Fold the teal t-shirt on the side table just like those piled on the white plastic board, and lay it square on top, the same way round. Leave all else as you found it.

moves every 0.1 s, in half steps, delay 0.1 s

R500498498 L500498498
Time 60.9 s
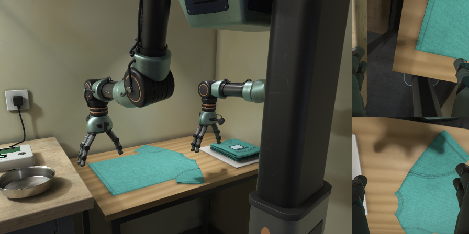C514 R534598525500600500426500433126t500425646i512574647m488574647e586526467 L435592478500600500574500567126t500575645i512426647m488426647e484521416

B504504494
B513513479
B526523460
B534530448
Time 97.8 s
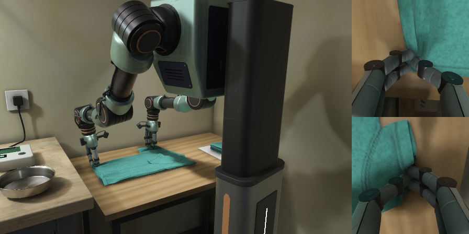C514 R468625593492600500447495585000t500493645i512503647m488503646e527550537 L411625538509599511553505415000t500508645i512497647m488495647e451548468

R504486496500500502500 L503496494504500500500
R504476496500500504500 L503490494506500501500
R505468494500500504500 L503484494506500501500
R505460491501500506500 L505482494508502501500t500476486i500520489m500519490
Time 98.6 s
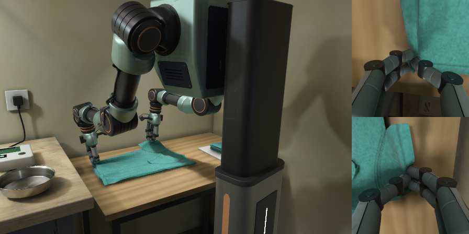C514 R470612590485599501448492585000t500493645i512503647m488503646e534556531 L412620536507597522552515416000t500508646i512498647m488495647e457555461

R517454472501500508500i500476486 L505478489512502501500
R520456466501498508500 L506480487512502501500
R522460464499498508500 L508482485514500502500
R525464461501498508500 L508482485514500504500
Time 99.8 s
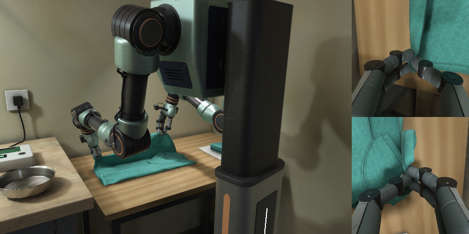C514 R485597567468595502449481584000t500493645i512503647m488503646e553568511 L417612529504589546548539421000t500508646i512498647m488495647e467565444

R527512455499498508500 L510504485512502501500
R527518455501500506500 L510506485512500503500
R525522459503500506500 L510508485511500505500
R525526461504500504500 L508512485511500505500
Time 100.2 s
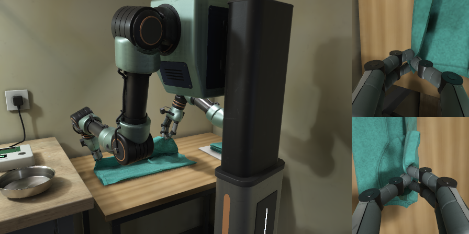C514 R490601557463593503449477583000t500493645i512503647m488503646e563569498 L418614526502584555546548425000t500508646i512498647m488495647e471568435

R524530463504500502500 L508512487511500505500
R520534466504500502500 L507512489511500507500
R518538470504500502500 L507514489509500507500
R515540476504500502500 L505516491509500507500
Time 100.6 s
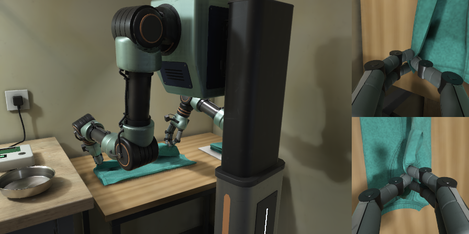C514 R495608550461592505450474582000t500493645i512503647m488503646e569568487 L420616523499579561544555429000t500508646i512498647m488495647e475569429

R512540479504500502500 L505516493509500505500
R510540485504500502500 L505518493509500505500
R507538489504500502500 L503516494509500505500
R507536493504500502500 L502516496507500505500
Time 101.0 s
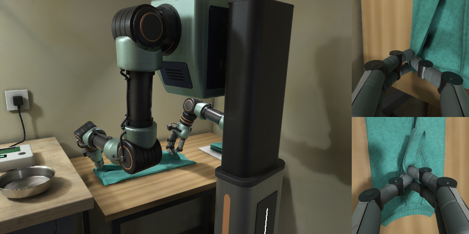C514 R497616547459591507450471582000t500493645i512503647m488503646e572567482 L420620522496575566542561433000t500508646i512498647m488495647e476569426

R504530496504500502500 L502512498507500505500
R502520496 L502506498
hold
hold
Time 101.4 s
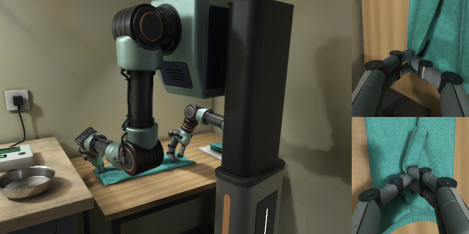C514 R497621546458591509450469581000t500493645i512503647m488503646e573566481 L420622522494573568540564435000t500508646i512498647m488495647e477569424

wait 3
R502500500 L502498500
hold
R500500500 L502498502
hold
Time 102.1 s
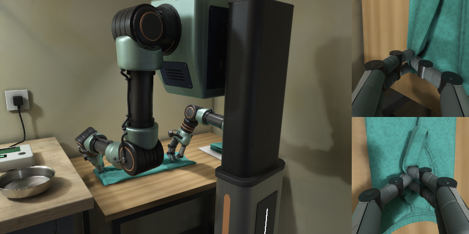C514 R497621546459591509450469581000t500493645i512503647m488503646e573566481 L420622522494573568540564435000t500508646i512498647m488495647e477569425

hold
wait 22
R500492502 L500494500
R497486506 L498488502
R495484509 L497484506
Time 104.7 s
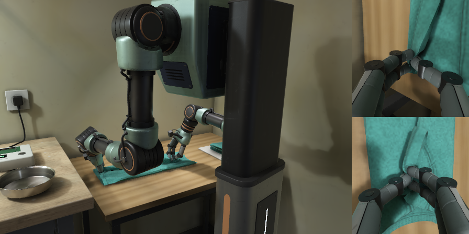C514 R496620547458591509450469581000t500493645i512503647m488503646e573567482 L420621523494573568540564435000t500508646i512498647m488495647e477569425

R495488509 L497486508
R495492511 L495490509
R495496511 L495494509
R495502509 L495502507
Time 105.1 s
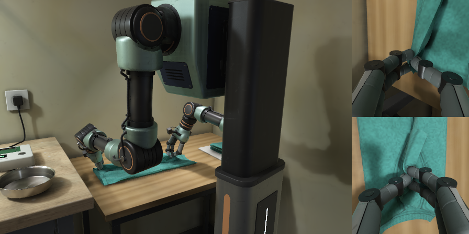C514 R495618549459591509451469581000t500493645i512503647m488503646e572567484 L419619525494573568540564435000t500508646i512498647m488495647e476569427

R495508507 L497508506
R497510506 L498510504
R500510504 L500510502
R500506500
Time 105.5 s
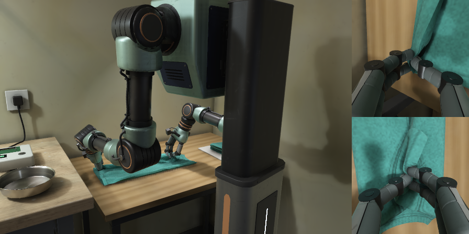C514 R494620551459591509450470581000t500493645i512503647m488503646e571568486 L418621526494573568540564435000t500508646i512498647m488495647e475569428

hold
hold
hold
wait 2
R495476507498500498500 L498492502492500497500
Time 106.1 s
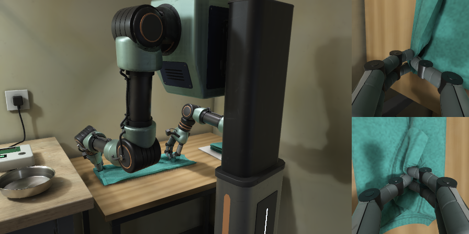C514 R494621551459591509450469581000t500493645i512503647m488503646e571568486 L419621526494573568540564435000t500508646i512498647m488495647e475569428

R490452517497500494500 L497484506485498494500
R480436532495502491500 L495478511481498492500
R477438540493502491500 L492478515479498492500
R470438551493500491500 L490478517477498491500
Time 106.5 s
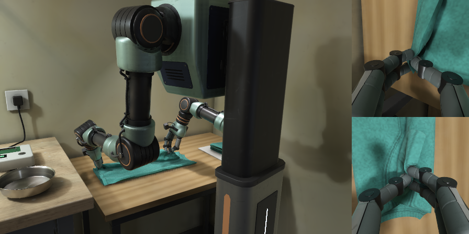C514 R492613554462592507450473582000t500493645i512503647m488503646e566569491 L418619527496579562543557430000t500508646i512498647m488495647e473568432

R463442560495500491500 L490480519477496491500
R458456572495502489500 L490486519477498493500
R457472574495502489500 L490490519481498494500
R460488568495500491500 L490492519484498496500
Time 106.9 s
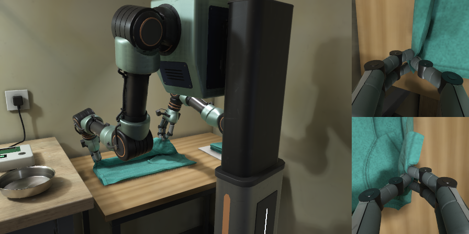C514 R485602566468595503449480584000t500493645i512503647m488503646e555568507 L416616531500588548548542423000t500508646i512498647m488495647e468565443

R468500553497500494500 L492498515488498499500
R483508524 L497500506
R500510498 L502504496502500502500
R517512472502500504500 L508504487510500503500
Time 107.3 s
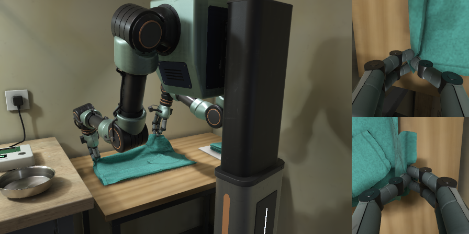C514 R478602577473596501448485584000t500493645i512503647m488503646e547565519 L414616534501591540549535420000t500508646i512498647m488495647e465563449

R527510459503500506500 L510504481514502504500
R532516449505500509500 L510504479518502504500
R532518445505498509500 L512506479519502506500
R532524445505498509500 L512508479519502506500
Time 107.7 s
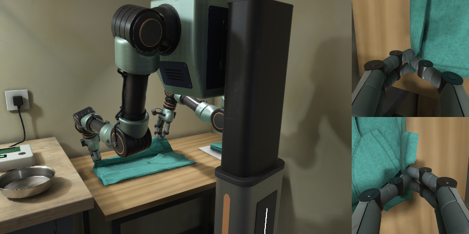C514 R483605569469595503449481584000t500493645i512503647m488503646e555568508 L416617531499587549547544424000t500508646i512498647m488495647e470566441

R532526447505498509500 L510508481517502506500
R530530451507500509500 L510508483517502506500
R529532453505500509500 L510510483517504506500
R527532457503498508500 L510510485516504504500
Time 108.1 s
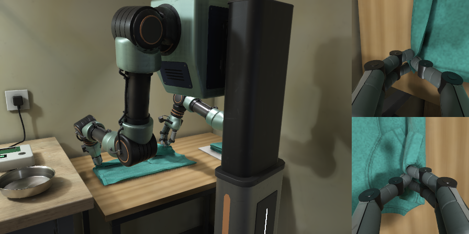C514 R489611559463593507450474582000t500493645i512503647m488503646e565569495 L418619527496580560544555429000t500508646i512498647m488495647e474568432

R525532461503498506500 L508508485514502504500
R520532468503500506500 L508508487512500503500
R515528474504500504500 L505506489509500505500
R512524481 L505506493
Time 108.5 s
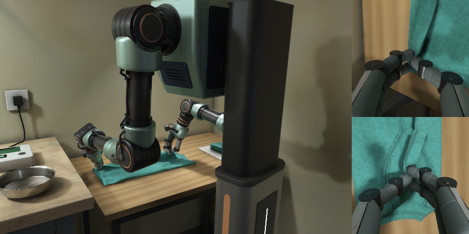C514 R493617552459591508450470581000t500493645i512503647m488503646e570568488 L419621525495575566541562433000t500508646i512498647m488495647e475569428

R507516489
R505508494 L502500498
hold
hold
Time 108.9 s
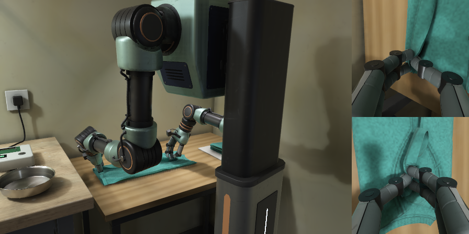C514 R495621550458590509450469581000t500493645i512503647m488503646e572567485 L419622524494573568540564435000t500509646i512498647m488495647e476569426

hold
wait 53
R500500500
R500502498498500498500t500522486i500483489m500484490 L502496498496500498500t500489495i500507496m500507496
R502500498495500493500t500506495i500499496m500500497 L502494498487500494500t500500498i500495498m500496498
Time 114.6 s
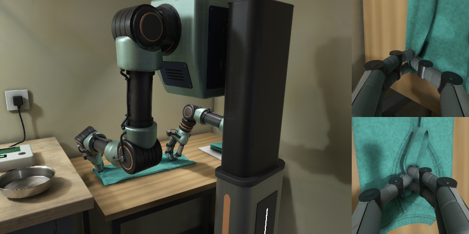C514 R495621550458590509450469581000t500493645i512503647m488503646e572567485 L419622524494573568540564434000t500509646i512498647m488495647e476569427

R502498496493500491500t500490500i500513499m500513500 L502494498477498489500t500510500i500485500m500488500
R503498494493502491500t500486501i500516500m500515501 L502496498471498487500t500512500i500484500m500486500
R505498491491502489500t500484502i500516501m500516501 L505498494469498486500t500511501
R508498487489502489500t500493501i500508501m500508501 L507498491467498488500t500505500i500494500m500495500
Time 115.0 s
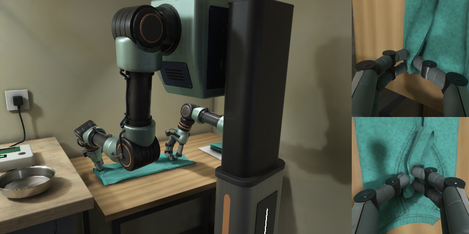C514 R495621549464593505449476583015t500483645i512515646m488515646e569568486 L420621524500583555545549426016t500517645i512484647m488484646e473568434

R508498483489500489500i500502500m500502500 L507498489467496490500
R512500481489500489500t500501500i500499500 L507500489467496488500
R512500479491500489500 L510502487467498488500
R513498477491500489500 L510502485467500486500
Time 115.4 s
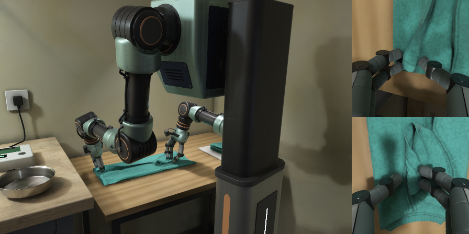C514 R498622545472596498448487584023t500479646i512520646m488520647e566568487 L421622521506594535551527418022t500520645i512481647m488481646e470566442

R513496475489500489500 L512500483469500486500
R515496474489500489500 L512498481471500489500
R517496474489500491500 L512496481475500491500
R517496474489500493500 L512494481481500492500
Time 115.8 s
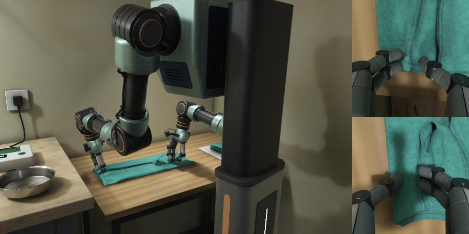C514 R500621541479597492448496585023t500479646i512519646m488519647e564568485 L424623518514598516552507415023t500520645i512481647m488481646e467564448

R517496474491500495500 L512496479487500492500
R517498474492500497500 L513498477493500495500
R517498474492500501500 L513498475
R515496476 L515496478
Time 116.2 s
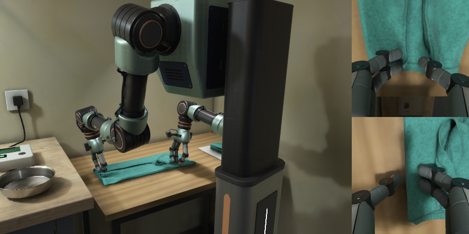C514 R504621535483597485448504585023t500479646i512519646m488519647e566567483 L426622513519598506552495415023t500520645i512481647m488481646e467563449

R512490479498500504500 L512494481
R510482485499500506500 L510484483502500500500
R507472491501500506500 L508472487504500498500
R502456498503500506500 L505452493508500497500
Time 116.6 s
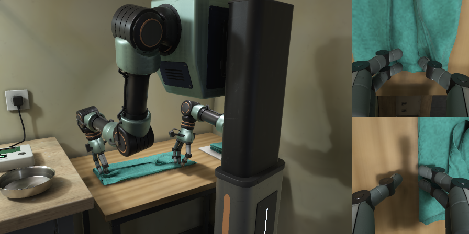C514 R506618532479596483447504585023t500479646i512519646m488519647e569566480 L429620509519598507552496415023t500520645i512481647m488481646e470565445

R497440506503500508500 L500434500512500497500
R490430515503500506500 L496424504511500495500
R487428523 L495422507507500493500
R490452515 L495448506
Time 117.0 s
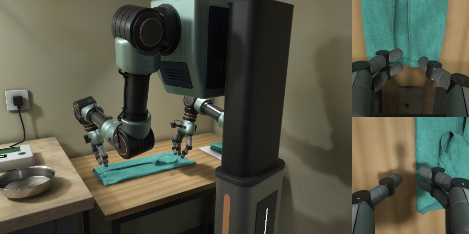C514 R505606533475596485447499585023t500479646i512519646m488519647e567567482 L428607510522597514552500415023t500520645i512481647m488481646e468565445

L498476502
L502496498
R502498498
R500500500t500496500i500504500m500504500 L502498498
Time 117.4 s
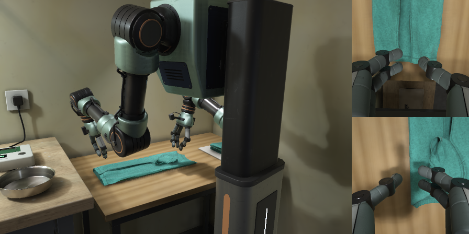C514 R504602535475596485447500585023t500479646i512519646m488519647e566567484 L428602510523596514552500415023t500520645i512481647m488481646e467565445

R493504509t500494500i500506500m500506500 L501498492502500502500
R486510519502500498500t500495500m500505500 L502498484504500504500
R479516524 L503496474505500507500
R475520527504500498500 L503496470505500509500
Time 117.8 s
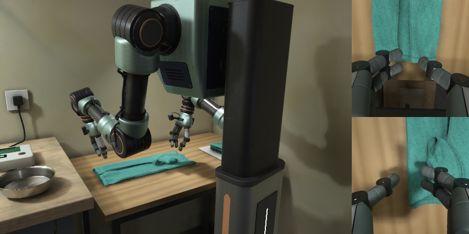C514 R502604538476596486447500585033t500474646i512524646m488524647e564568487 L428602509521596516552502415023t500520645i512481647m488481646e469566442

R475522529504502496500 L504494468505498509500
R472522535506502497500 L506494466505498509500
R472522535506500497500 L504494464507500509500
R470524535 L505494460507500511500
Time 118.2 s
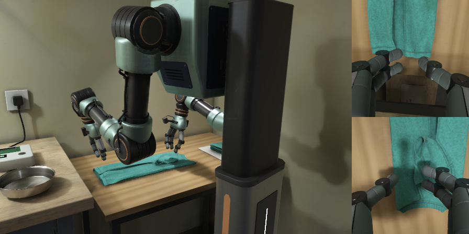C514 R496609544478597489448498585034t500474646i512525646m488525647e558568492 L429601502515597520553509416023t500520645i512481647m488481646e473568434

R472524533504500498500 L505494458507498511500
R474520531504500498500 L507494458507498511500
R479516526504500498500 L505494460507500511500
R483514522504500498500 L505494460507500511500
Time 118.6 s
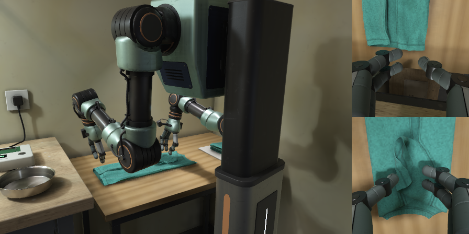C514 R490614551479597491448497585034t500474646i512525646m488525647e554568498 L429600494507597525552517417023t500520645i512481647m488481646e477569424

R490516513 L505494460507498511500
R498516504 L505494460507498511500
R502518498 L504494462507500511500
R502522498 L504494464507500511500
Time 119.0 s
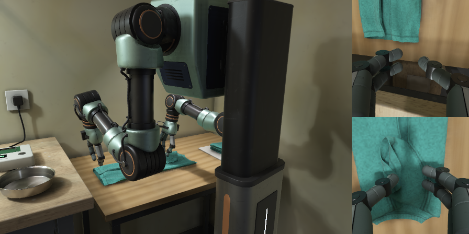C514 R488617554480598492448496585034t500474646i512525646m488525647e553568499 L430599487501596529552524418023t500520645i512481647m488481646e479569414

R500524498 L504496468507498509500
R500522498 L503496470505498509500
R502520498 L503496474503500506500
R502516500 L504496478503500506500
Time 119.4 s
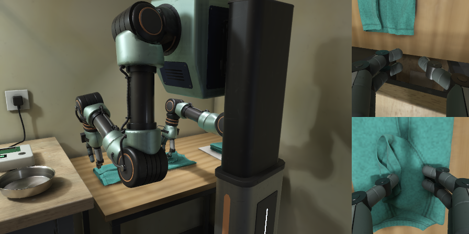C514 R488622553480598492448496585034t500474646i512525646m488525647e553568499 L430598481494594533550531419023t500520645i512481647m488481646e481567402

R502510500 L504498486
hold
hold
L500498500
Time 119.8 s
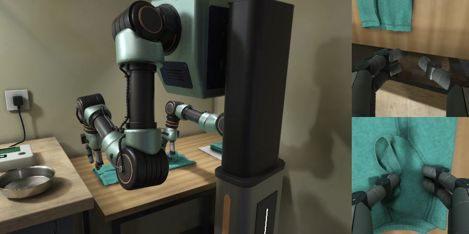C514 R488624554480598492448496585034t500474645i512525646m488525646e554568500 L430598478491594534549534420023t500520645i512481647m488481646e481566397

hold
Rt500495500i500504500m500505500
R502502496t500485500i500513500m500515500
R505502494t500474499i500520500m500526499
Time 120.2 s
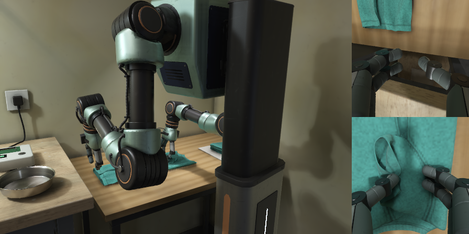C514 R488624554480598492448496585037t500473645i512527647m488526646e554568499 L430598478491594534549534420023t500520645i512481647m488481646e481566397

R505502493t500464498i500525500m500536498
R507502493t500458495i500526500m500542495
R505500493t500466493m500535494
R505498493500500500500t500480494m500524493
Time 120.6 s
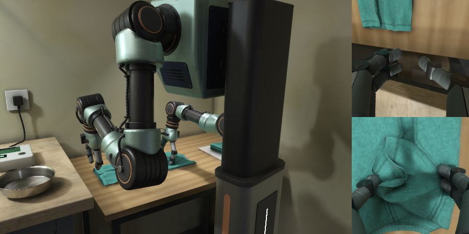C514 R489624552480598492448496585113t500431643i512556647m488566645e554568498 L430598478491594534549534420023t500520645i512481647m488481646e481566397

R505498493t500505503m500499501
R505498493t500515506m500486505
R505500494t500515505i500501500m500483506
R505498494m500492503
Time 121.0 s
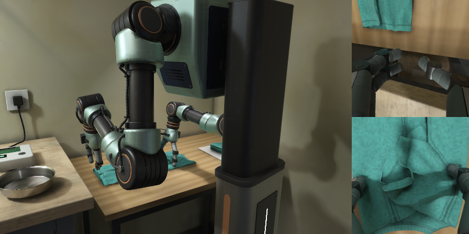C514 R490624551480598492448496585122t500428643i512561647m488574643e555568497 L430598478491594534549534420023t500520645i512481647m488481646e481566397

R505498494t500509502i500496501m500494503
R505500493498500498500t500514502i500491501m500490502
R505500493t500519502i500486501m500485503
R505500494t500516501
